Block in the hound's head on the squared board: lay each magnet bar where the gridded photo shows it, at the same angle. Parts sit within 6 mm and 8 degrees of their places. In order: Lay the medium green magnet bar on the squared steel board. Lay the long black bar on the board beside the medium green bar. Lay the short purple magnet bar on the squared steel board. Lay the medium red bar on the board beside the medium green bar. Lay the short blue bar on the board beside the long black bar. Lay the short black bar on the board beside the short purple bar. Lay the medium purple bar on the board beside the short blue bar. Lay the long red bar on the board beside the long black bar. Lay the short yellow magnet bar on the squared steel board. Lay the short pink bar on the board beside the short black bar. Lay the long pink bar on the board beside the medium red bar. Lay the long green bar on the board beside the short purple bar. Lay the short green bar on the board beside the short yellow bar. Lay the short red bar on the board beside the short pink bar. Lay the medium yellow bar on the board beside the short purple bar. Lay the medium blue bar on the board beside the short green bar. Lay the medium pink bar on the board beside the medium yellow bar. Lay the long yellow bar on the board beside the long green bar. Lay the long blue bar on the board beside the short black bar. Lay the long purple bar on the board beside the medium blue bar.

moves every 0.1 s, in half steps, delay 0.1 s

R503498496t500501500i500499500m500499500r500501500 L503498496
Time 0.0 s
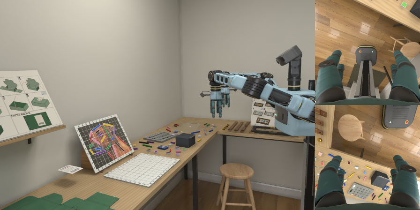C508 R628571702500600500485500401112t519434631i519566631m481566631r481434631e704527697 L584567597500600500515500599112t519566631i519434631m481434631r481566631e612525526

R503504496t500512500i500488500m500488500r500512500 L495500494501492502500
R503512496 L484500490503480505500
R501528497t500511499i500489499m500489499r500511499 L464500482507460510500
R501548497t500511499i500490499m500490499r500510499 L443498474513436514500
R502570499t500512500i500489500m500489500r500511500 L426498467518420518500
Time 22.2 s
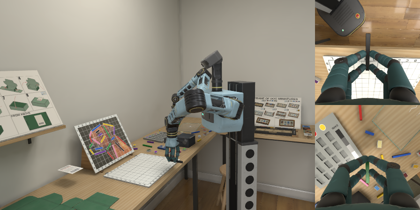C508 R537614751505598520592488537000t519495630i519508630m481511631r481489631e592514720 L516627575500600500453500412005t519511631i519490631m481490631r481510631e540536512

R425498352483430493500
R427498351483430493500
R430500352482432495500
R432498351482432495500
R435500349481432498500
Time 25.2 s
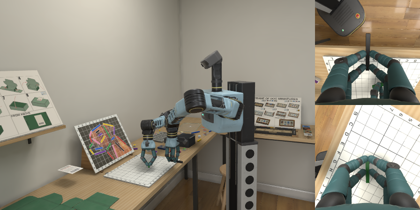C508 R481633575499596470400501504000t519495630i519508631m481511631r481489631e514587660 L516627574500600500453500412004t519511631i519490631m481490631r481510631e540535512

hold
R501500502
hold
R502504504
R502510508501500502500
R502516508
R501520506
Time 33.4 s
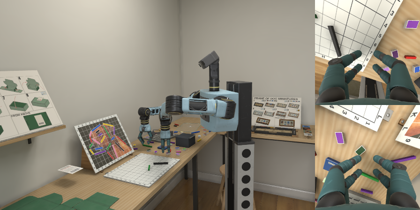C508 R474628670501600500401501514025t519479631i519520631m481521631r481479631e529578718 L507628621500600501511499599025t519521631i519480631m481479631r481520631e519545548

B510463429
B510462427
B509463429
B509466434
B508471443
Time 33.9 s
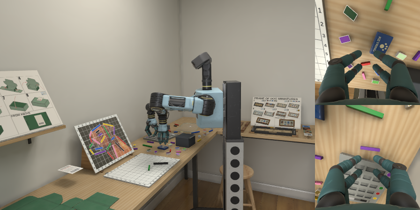C508 R486628720501600500408501539025t519479631i519520631m481521631r481479631e552578751 L506628665501600500536500593025t519521631i519480631m481479631r481520631e499545590

B507477455
B504484470
B502492485
hold
hold
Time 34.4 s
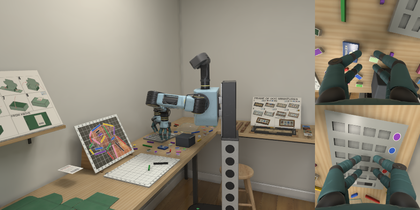C508 R497628742500600499413501550025t519479631i519520631m481521631r481479631e568578767 L510628685500600500547500588025t519521631i519480631m481479631r481520631e492544615

hold
hold
hold
hold
hold
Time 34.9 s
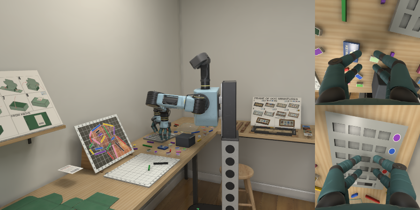C508 R496628742501600500413501550025t519479631i519520631m481521631r481479631e568578767 L510628684500600500547500588025t519521631i519480631m481479631r481520631e492545615

hold
R507494519 L499500521500504500500
R513492540 L500500545500508500500
R516492550501500502500 L516504574500514500500
R515494544 L538510586501518502500
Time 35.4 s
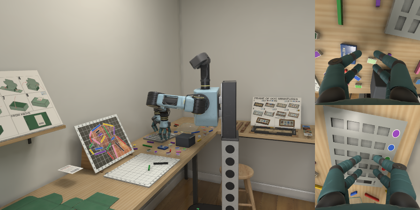C508 R497628746500600500413501550025t519479631i519520631m481521631r481479631e570577768 L509628689501600499550500587025t519521631i519480631m481479631r481520631e493545618

R510496526 L566518570503520501500
L581526543503518501500
L570534515503514501500
L547538501
R501500497 L525528497
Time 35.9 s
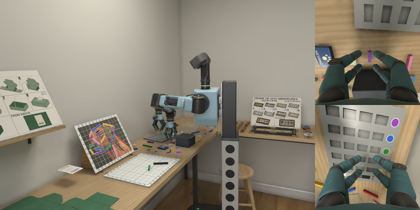C508 R499627750500600500413500550025t519479631i519520631m481521631r481479631e573575770 L522633700500600500560500580025t519521631i519480631m481479631r481520631e499550632

hold
hold
hold
hold
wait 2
R511492517503510501500 L501512497500502500500t500495500i500505500m500505500r500495500
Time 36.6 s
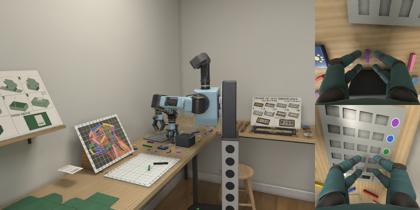C508 R499627750500600500413500550025t519479631i519520631m481521631r481479631e573575770 L524636700500600500561500580025t519521631i519480631m481479631r481520631e500552633

R520488541504524503500 L501526497
R538488582507548505500 L501530497t500495500i500505500m500505500r500495500
R552492615509566509500 L501526497t500495500i500505500m500505500r500495500
R562496637511578513500 Lt500495500i500505500m500505500r500495500
R566498644511582514500 Lt500495500i500505500m500505500r500495500
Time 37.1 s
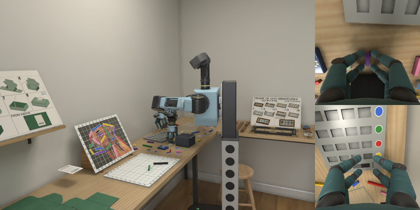C508 R505626765497600504431495572025t519479631i519520631m481521631r481479631e581572773 L524641700500600500561500579012t519514631i519486631m481486631r481514631e500554634

R567498646510584515500 Lt500495500i500505500m500505500r500495500
R567498647509584518500 L501500497t500495500i500505500m500505500r500495500
R567498647507584519500 L502486499t500498499i500504499m500504499r500497499
R567498647508584521500 L498470496500498500500t500495497i500509496m500508496r500492496
R567496647507582523500 L484454486500492500500
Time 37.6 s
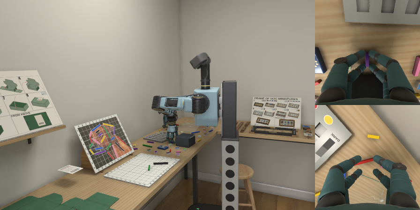C508 R519626797490599514488485598025t519479631i519520631m481521631r481479631e598564776 L524640700500600500561500579006t519510631i519488632m481489632r481511632e500555634

R567496647505582524500 L465448468500482500500
R567496646504582527500 L432448442500466500500
R567498646502582528500 L404452418500452500500
R567502646503580530500 L386458400500442500500
R565510642502578530500 L384464390500438500500e468462380
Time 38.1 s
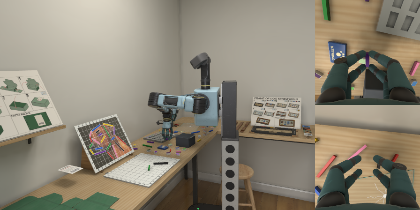C508 R532626830484596524549487586025t519479631i519520631m481521631r481479631e605558776 L512630690500600501543499590005t519510631i519489631m481489631r481510631e495548623

R560520627501570529500 L388474385497438499500
R549528605501558524500 L396484382497438499500
R534536570502540517500 L400492377497436499500
R519540540503522510500 L405496373498436501500
R509530513502510504500 L412498369498436501500
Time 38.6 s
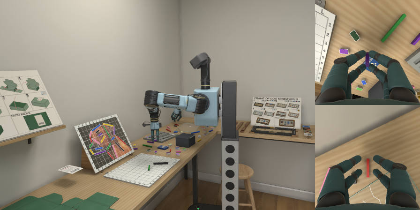C508 R543631854479593531583500556025t519479631i519520631m481521631r481479631e600564776 L489625666500600501499499600005t519510631i519489631m481489631r481510631e490542596

L419500366498436501500
L426500362498436501500e526500394
L432500360498436501500e533498399
L437500357498438501500
L444502354498438501500
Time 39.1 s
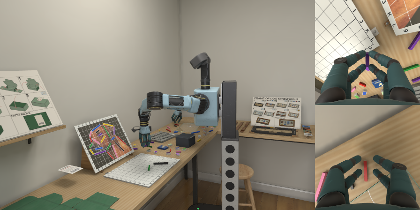C508 R544634855479592532584500554025t519479631i519520631m481521631r481479631e598566776 L472625638500600501453499588005t519510631i519489631m481489631r481510631e494542572

L449502349497438499500e554526400
L456504346497436499500
L460510341497436499500
L468518344498438501500
R502498499 L475526358498446501500
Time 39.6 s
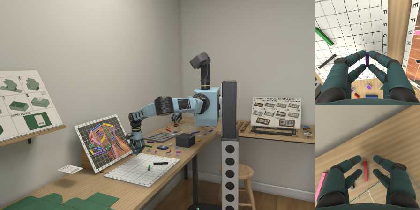C508 R543634855479592532584500554025t519479631i519520631m481521631r481479631e598566776 L462626606500600501419500558004t519510631i519489631m481489631r481510631e506546551

L483534379498454501500
L490542416498468501500
L495544449498482501500
L499532476
hold
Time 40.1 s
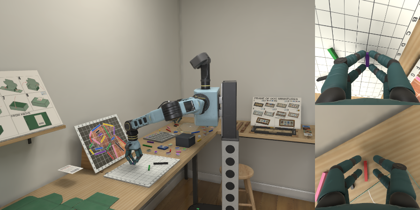C508 R543634855479592532584500554025t519479631i519520631m481521631r481479631e597566776 L458634586500600500406500535004t519510631i519489631m481489631r481510631e515551542

hold
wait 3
L501504502
L503510505
L503518505
L502520504
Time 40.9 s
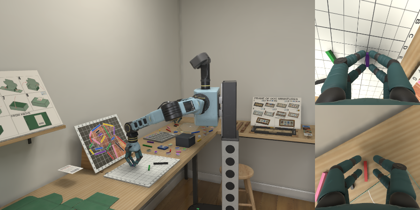C508 R543634855479592532584500554025t519479631i519520631m481521631r481479631e597566776 L458636586500600500406500535004t519510631i519489631m481489631r481510631e515552542

L502520499
L502518499
hold
hold
L501504497
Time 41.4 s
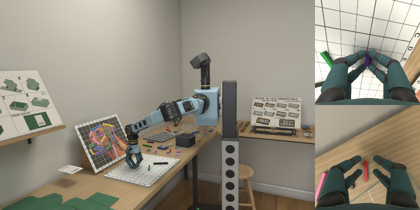C508 R544634855479592532584500554025t519479631i519520631m481521631r481479631e597566776 L459639586500600500406500535004t519510630i519489631m481489631r481510630e513552543

hold
hold
R497512490500496500500t500506500i500494500m500495500r500505500 L501502497t500498499i500504499m500504499r500497499
R497524484500492500500 L501500497t500499500i500499500m500499500r500499500
R497530484t500506500m500495500r500505500 Lt500502500i500498500m500498500r500502500
R499524489t500506500i500494500m500495500r500505500 L501496497t500504500i500496500m500496500r500504500
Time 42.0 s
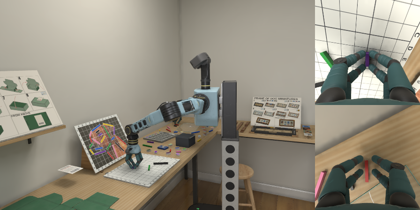C508 R543637854478592532583500556016t519484631i519516631m481517631r481483631e597567775 L459639586500600500406500535006t519511631i519488631m481489631r481510631e513552543

R500514496t500506500i500494500m500495500r500505500 L501484497t500509500i500491500m500491500r500510500
Rt500506500i500494500m500495500r500505500 L501468502t500509500
Rt500506500i500494500m500495500r500505500 L503454521t500506500
Rt500506500i500494500m500494500r500505500 L509448540501500497500i500498500
Ri500495500m500494500r500505500 L510454548
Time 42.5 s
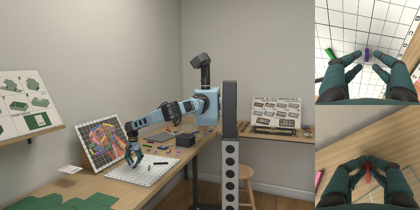C508 R543639853478592532582500557000t519493631i519508631m481512632r481489631e597568775 L459634588500600500406500535025t519520631i519480631m481480631r481520631e514552542

R499500498t500503498i500496498m500495498r500504498 L508464543
R499488498i500495497m500494497r500505497 L505478529
R497470495
R494450478501500502500
R486438453503498501500
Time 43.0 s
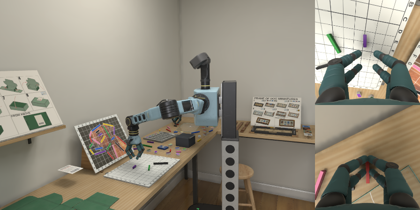C508 R542637853478592532582500557000t519494631i519507631m481511631r481489631e598567775 L460628595501600500406501535025t519521631i519479631m481479631r481520631e512550544

R474438415500496500500 L503500496
R463442378500494500500
R454448356498492501500
R450456344498492501500
R450464342498492501500
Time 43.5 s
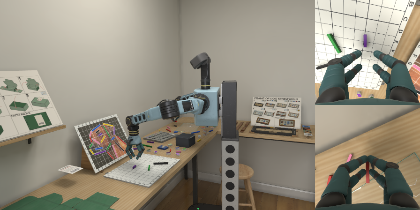C508 R535624832477592532580499560000t519494631i519507631m481511631r481489631e610554775 L460628595501600500406501535025t519521631i519479631m481479631r481520631e512550544

R450472342
R450482344497494499500
R449492345497492499500i500496498
R449496345498492501500t500502499
R449498345498492501500i500497498
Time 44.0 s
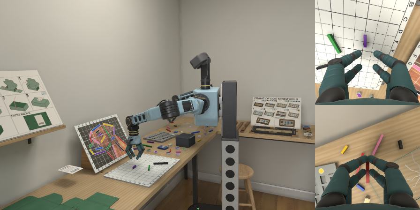C508 R525620799476592531577499564000t519494631i519507631m481511631r481489631e612549774 L460628595501600500406501535025t519521631i519479631m481479631r481520631e512550544

R449498345498492501500
R447498346498492501500e435576507
R448498347498492501500e421580503
R448498347500494500500
R450498347500494500500
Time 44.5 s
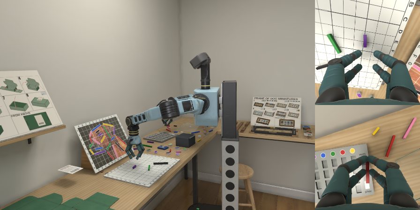C508 R513620766474592529573500568000t519494631i519507630m481511631r481489631e602562776 L460628595501600500406501535025t519521631i519479631m481479631r481520631e512550544

R450498347500494500500
R450498347498492501500
R450498347498492501500
R451500346498492501500e372548438
R451500346500492500500e364512435
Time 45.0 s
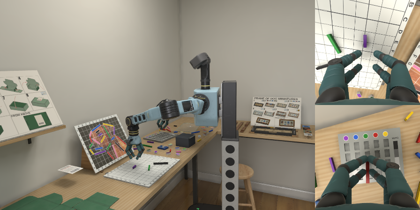C508 R502620733473592527570500571000t519494631i519507630m481511631r481489631e577580769 L460628595501600500406501535025t519521631i519479631m481479631r481520631e512550544

R451498346500492500500e361474434
R450498347500492500500e364454426
R450498348498492501500e375452412
R450498348498492501500e386454400
R451498350e403468387
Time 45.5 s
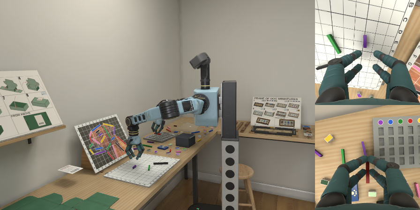C508 R491620700471592527566499575000t519494631i519507630m481511631r481489631e548577753 L460628595501600500406501535025t519521631i519479631m481479631r481520631e512550544

R450500348498494501500e417478376
R451504350498492501500e435492367
R453508354496492502500
R458514369496492502500
R467522391
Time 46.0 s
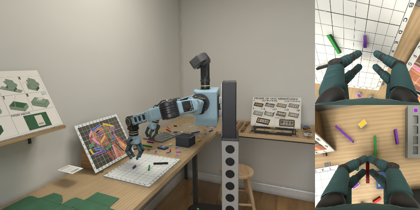C508 R480621668470592526563498578000t519494631i519507630m481511631r481489631e530573726 L460628595501600500406501535025t519521631i519479631m481479631r481520631e513550544

R477532426496496502500
R489536459
R495528485
hold
L503498501
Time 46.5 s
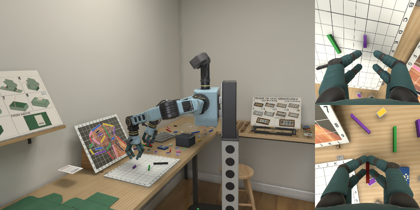C508 R476627656469592524561499579000t519494631i519507630m481511631r481489631e528574710 L460628595501600500406501535025t519521631i519479631m481479631r481520631e512550544

R503500501
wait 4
R504500503 L504498505
hold
hold
hold
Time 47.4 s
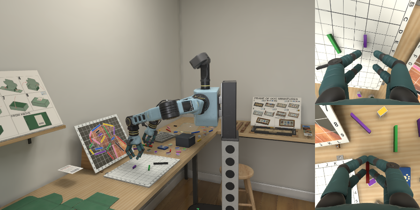C508 R476627656469592524561500579000t519494631i519507630m481511631r481489631e528574711 L460628595501600500406501535025t519521631i519479631m481479631r481520631e512550544

hold
B500502503
B499507514
L502498499 B498513529
B497520544
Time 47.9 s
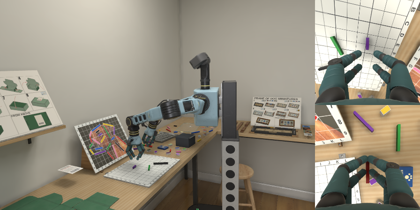C508 R476627651469592523559500581000t519494631i519507630m481511631r481489631e527574709 L461628590501600500405501532025t519521631i519479631m481479631r481520631e514550542

B497526556
B496531565
B495533571
B495534573
B495533572
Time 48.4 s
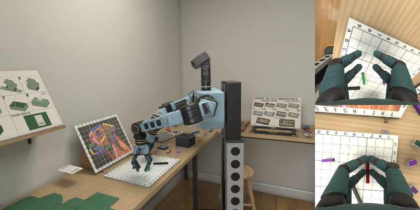C508 R476627609464592515539500592000t519494631i519507630m481511631r481489631e514574679 L475628546501600501401501510025t519521631i519479631m481479631r481520631e536550513

B495530567
B496526558
B497522547
B498516533
B499508518
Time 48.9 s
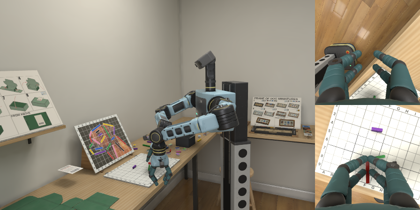C508 R485627570462592507518500598000t519494631i519507630m481511631r481489631e506574645 L498628509500600501401501488025t519521631i519479631m481479631r481520631e566550489

hold
hold
hold
hold
hold
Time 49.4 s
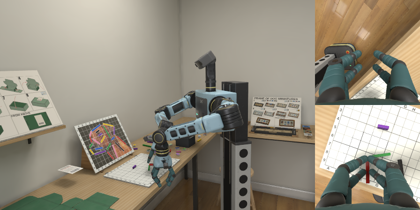C508 R486627568462592506517500599000t519494631i519507630m481511631r481489631e506574641 L500628507501600501401501487025t519521631i519479631m481479631r481520631e570550486

hold
hold
hold
R504506505
R507514505
